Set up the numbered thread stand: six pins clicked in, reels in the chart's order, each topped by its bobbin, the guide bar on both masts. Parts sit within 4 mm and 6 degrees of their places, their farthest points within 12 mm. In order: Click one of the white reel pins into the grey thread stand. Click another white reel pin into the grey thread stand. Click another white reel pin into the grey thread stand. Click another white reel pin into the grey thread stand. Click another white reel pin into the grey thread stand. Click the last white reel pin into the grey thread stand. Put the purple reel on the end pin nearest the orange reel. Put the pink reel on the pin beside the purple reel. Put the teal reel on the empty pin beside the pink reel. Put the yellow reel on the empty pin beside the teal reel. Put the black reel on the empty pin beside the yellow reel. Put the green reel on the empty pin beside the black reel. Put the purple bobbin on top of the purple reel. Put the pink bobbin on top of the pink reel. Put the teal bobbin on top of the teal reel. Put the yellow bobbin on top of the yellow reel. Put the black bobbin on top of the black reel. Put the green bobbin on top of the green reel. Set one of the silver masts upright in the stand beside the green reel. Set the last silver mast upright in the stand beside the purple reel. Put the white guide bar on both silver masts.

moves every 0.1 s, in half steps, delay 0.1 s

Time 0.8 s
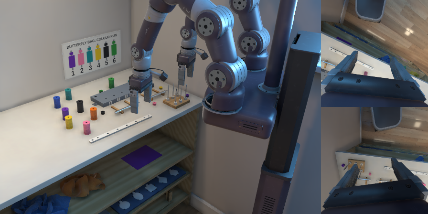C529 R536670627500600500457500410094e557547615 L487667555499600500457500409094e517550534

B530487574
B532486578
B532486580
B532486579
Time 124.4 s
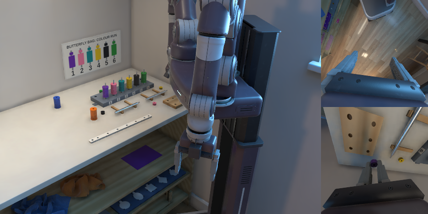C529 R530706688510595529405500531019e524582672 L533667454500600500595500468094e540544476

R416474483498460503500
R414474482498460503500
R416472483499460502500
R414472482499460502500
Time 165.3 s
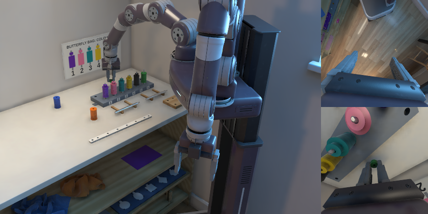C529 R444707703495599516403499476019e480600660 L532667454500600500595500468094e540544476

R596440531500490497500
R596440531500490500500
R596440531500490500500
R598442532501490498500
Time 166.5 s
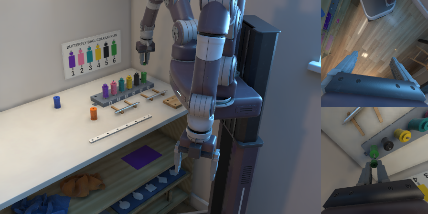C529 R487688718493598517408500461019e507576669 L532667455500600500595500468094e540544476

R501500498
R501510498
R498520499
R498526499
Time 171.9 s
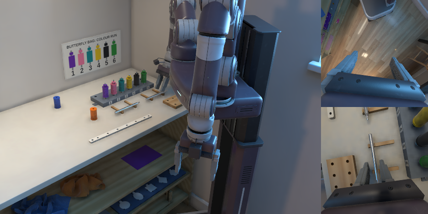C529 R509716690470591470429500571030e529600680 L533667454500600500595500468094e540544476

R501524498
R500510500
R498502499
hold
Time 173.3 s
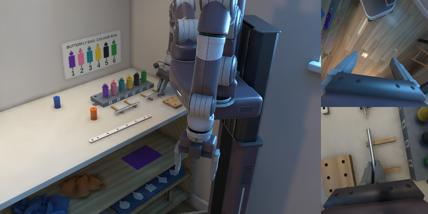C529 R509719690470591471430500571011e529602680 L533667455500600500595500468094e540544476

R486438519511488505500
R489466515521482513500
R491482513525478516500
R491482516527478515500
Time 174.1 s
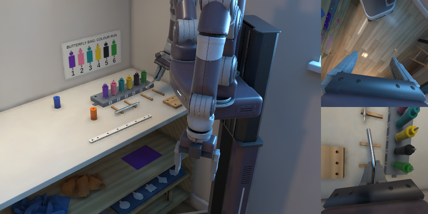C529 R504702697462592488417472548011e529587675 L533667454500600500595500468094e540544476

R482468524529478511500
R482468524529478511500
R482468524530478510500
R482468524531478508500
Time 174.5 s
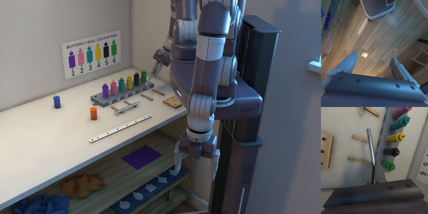C529 R501696703455589500414457526011e529583671 L533667454500600500595500468094e540544476

R482466524531478508500
R483466523530478507500
R485466524530480507500
R482468524532480506500
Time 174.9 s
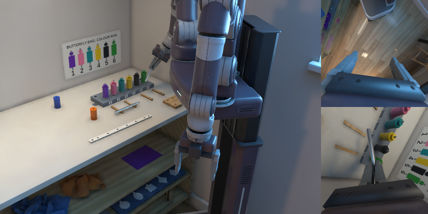C529 R497689708449585512414449501011e529580666 L533667454500600500595500468094e540544476

R483468523534480505500
R483466523534480505500
R483464523532480504500
R484466525532482504500
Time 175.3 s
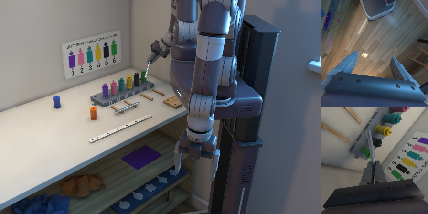C529 R493683713443579524418448476011e529580661 L533667454500600500595500468094e540544476

R484466525533484502500
R483466523535484503500
R483464523536484502500
R483464523534484500500
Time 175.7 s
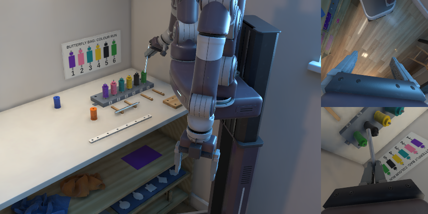C529 R490676719438571534423455454011e530580656 L533667454500600500595500468094e540544476

R483464523534484500500
R483466523534486500500e499506492
R485468524536488499500e498504496
R485470521536488499500e497502500
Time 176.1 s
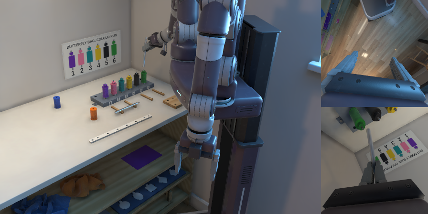C529 R486669724433560544430470435011e529582653 L533667454500600500595500468094e540544476

R487474518536488499500e497506500
R488480516536488499500e498510503
R486494519534490498500e496522509 Le499502502
R486510522527494497500
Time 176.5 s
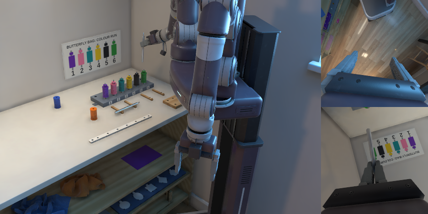C529 R483664728430549552436489424011e529583654 L533667454500600500595500468094e540544476

R489550515516496499500
R496590505
R500606500
R503602500
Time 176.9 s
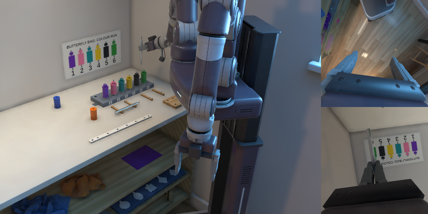C529 R481673731428542555440500420011e528595658 L533667454500600500595500468094e540544476

R502578497e499574502 Le498500499
R502552494
R502524494
R501506496
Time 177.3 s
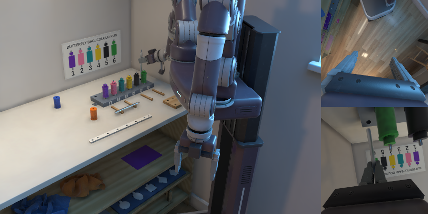C529 R481690732428542555439500420011e528610660 L533667455500600500595500468094e540544476

hold
hold
R498506499498500499500
R497514498497500498500
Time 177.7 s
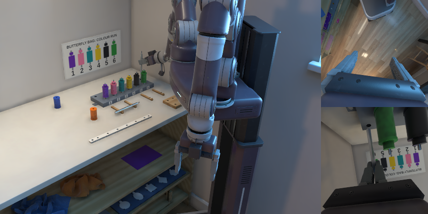C529 R481691731428542555439500421011e528611660 L533667454500600500595500468094e540544476

R497516498
R500518497
R500520497
R500522497
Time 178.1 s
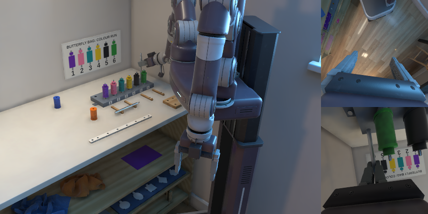C529 R481695731428544554439499420011e527613660 L533667454500600500595500468094e540544476

R500518497
hold
hold
hold
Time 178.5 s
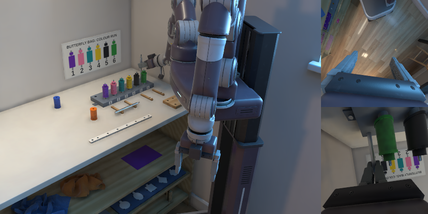C529 R481696731428543554439499420011e527615661 L533667454500600500595500468094e540544476

hold
R500516500
R500522500
R498524499
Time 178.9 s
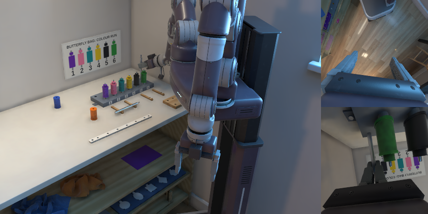C529 R481697731428543554440499420011e527616661 L533667454500600500595500468094e540544476

R498524499
hold
hold
R498508499
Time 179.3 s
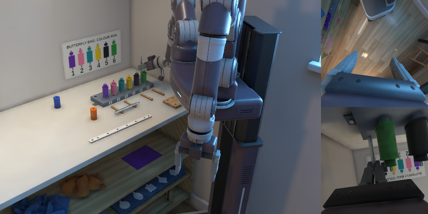C529 R481699731428542554440499420011e527618661 L533667454500600500595500468094e540544476

R500502500
R500500500
hold
hold
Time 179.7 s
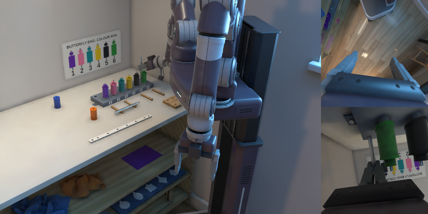C529 R481699731428544554439499420011e527617661 L533667455500600500595500468094e540544476

R501500498500500500513
hold
hold
hold
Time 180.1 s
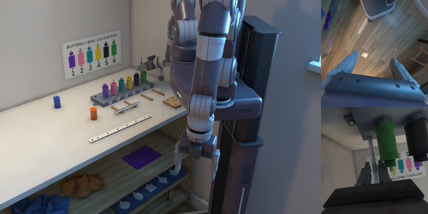C529 R481699731428543554439499420024e527617661 L533667454500600500595500468094e540544476

R498488499
R498472499
R501448498
R500420497
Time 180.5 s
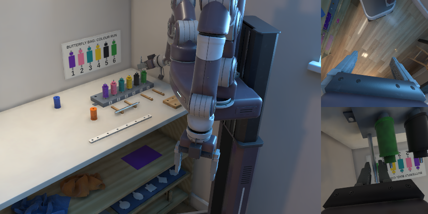C529 R481696731428544554439499421024e527615660 L533667454500600500595500468094e540544476

R497406490497500500508
R496410475497498500500e500410483 Le498500499
R494434468489498505500e499424492 Le500500500
R493468472477502511500e499452502 Le502500501
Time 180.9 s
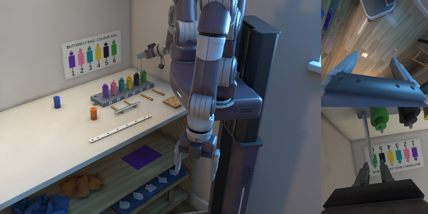C529 R481679729428544554439498421032e527598657 L533667454500600500595500468094e540544476

R493496475468506514500
R495504474463506513500
R495506469465506511500
R493506465465506511500
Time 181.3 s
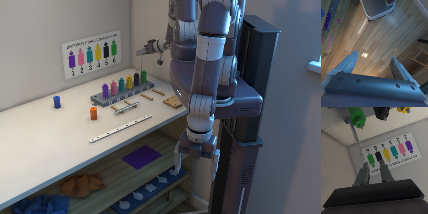C529 R479676723426549547437477426032e527591657 L533667454500600500595500468094e540544476

R492508460465506511500
R492508460466506510500
R494510458464506508500
R494510458462506507500
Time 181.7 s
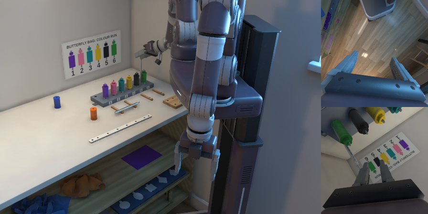C529 R478677715425554538436454438032e527587658 L533667454500600500595500468094e540544476

R494512458462508507500
R494510458464508506500
R494510458465508504500
R494510458465508504500
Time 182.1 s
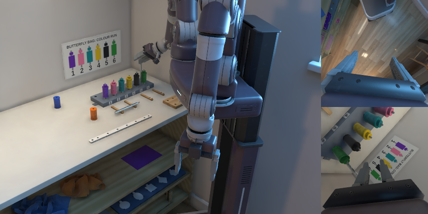C529 R477680706424559527436436458032e526585659 L533667454500600500595500468094e540544476

R493512455463508503500
R494510458463508503500
R494510458463508500500
R495510456463508500500
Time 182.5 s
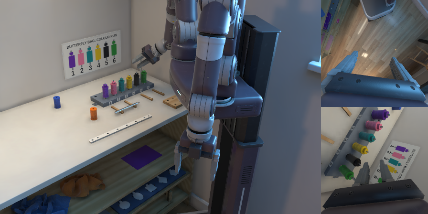C529 R475682697424563516435427481032e525583660 L533667454500600500595500468094e540544476

R493510455464508498500
R493510455464508498500e488494516 Le502500501
R495510456462508497500
R495510456464508496500
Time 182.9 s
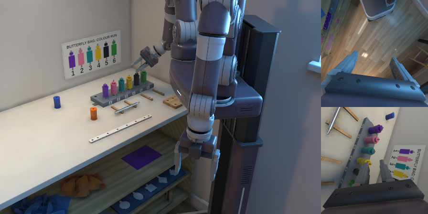C529 R474684688425567503434425505032e523582662 L533667454500600500595500468094e540544476

R495510456465508494500
R496510455464510491500
R495510456464510491500
R495508456464508491500
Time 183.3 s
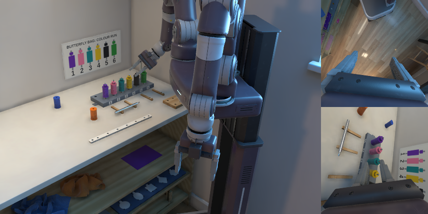C529 R473687679428569490431433530032e520581664 L533667454500600500595500468094e540544476

R496510455464508488500
R495508456465508487500
R494510454466508485500
R496510455466508485500
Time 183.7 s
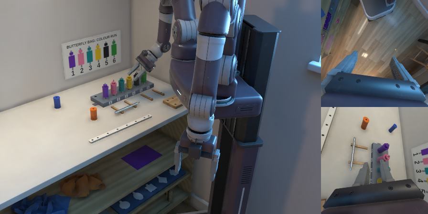C529 R472689669433571476429450550032e516582666 L533667454500600500595500468094e540544476

R498508456467508484500
R497508460469508482500
R496508465470510480500
R500508470470512480500
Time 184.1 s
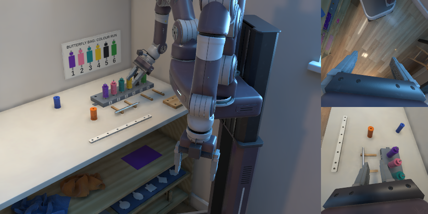C529 R471691660440571463428473564032e512583667 L533667454500600500595500468094e540544476

R500514470473510483500
R499522464477504483500
R498544466485500487500
R498572476494498495500
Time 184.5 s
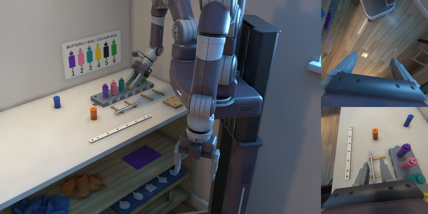C529 R471694654448571453430496572032e507586668 L533667454500600500595500468094e540544476

R498578486498498499500
R499560494
R501534498
R503512500502500501500
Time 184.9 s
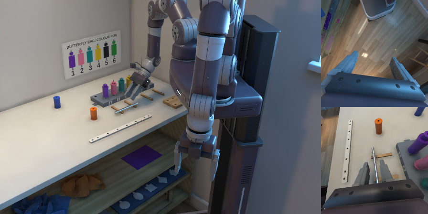C529 R470709650450570449429501571032e504600670 L532667454500600500595500468094e540544476

hold
hold
R500500500
R500500500
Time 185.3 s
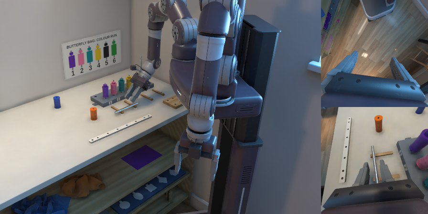C529 R471711650450570450429500571032e504602670 L533667454500600500595500468094e540544476

R500504500
R501514498
R502528497
R503540500
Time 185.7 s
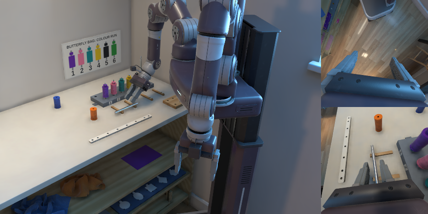C529 R471712650450570450429500571032e504603670 L533667454500600500595500468094e540544476

R503542500
R501530498
R501516498
R500506500
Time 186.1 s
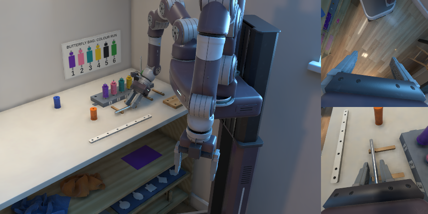C529 R471720650450570449429500571032e505611670 L533667454500600500595500468094e540544476

hold
hold
R501498498501500498468
hold
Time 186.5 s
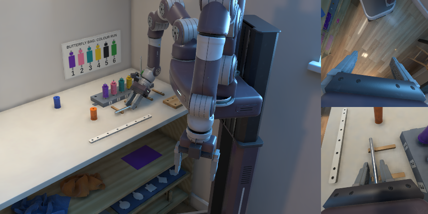C529 R471721650450571450429500571032e504612670 L533667454500600500595500468094e540544476

hold
hold
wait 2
R500482500
R500460500
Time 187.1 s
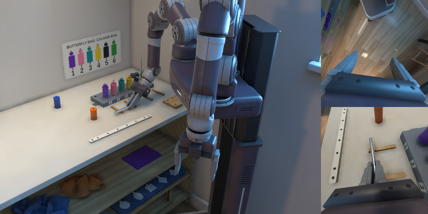C529 R471721650450571450429500571011e504612670 L533667454500600500595500468094e540544476

R490430503
R482414504502496501500
R479432505510488497500
R482462504519482491500
